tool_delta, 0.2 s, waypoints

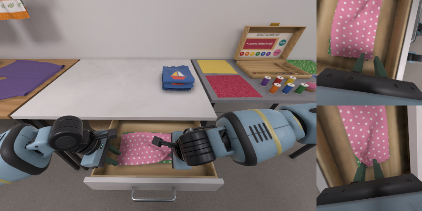R 53 452 235, -19 89 42, 0 -42 91, 22. L -162 462 212, 39 92 9, -1 10 -99, 28. Base. Head 0 42. Camera 1199, 0 67 74, 100 0 0

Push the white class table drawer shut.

R499494495508500502500 L502499495500500500500 B500500500
